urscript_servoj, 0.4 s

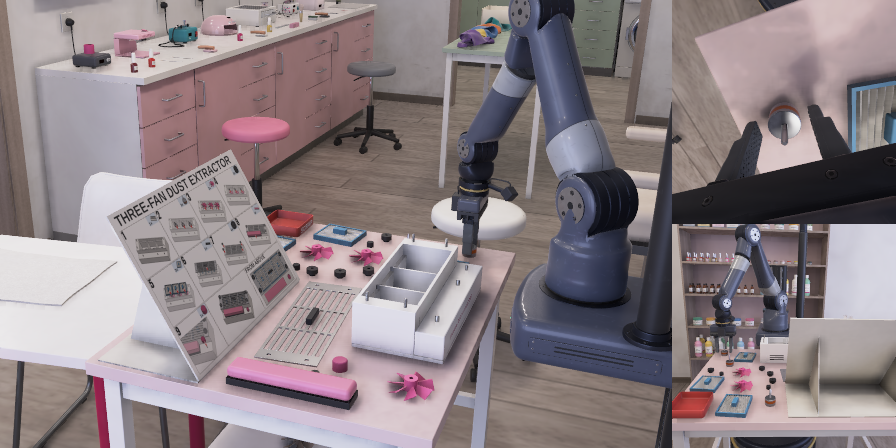R joints 42 37 110 0 33 -43, 324 -238 27, 0 0 -100, -2 100 0, 50. Torso joints 505. Base. Camera -3 1469 718, 33 -87 -35, -93 -36 2
servoj([0.7333, 0.6494, 1.9162, -0.0006, 0.5732, -0.7479])
rq_move(139)
set_torso([0.505])
set_base([0.000, 0.000, 0.0000])

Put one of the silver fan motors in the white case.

servoj([0.7315, 0.6469, 1.9174, -0.0007, 0.5748, -0.7460])
rq_move(204)
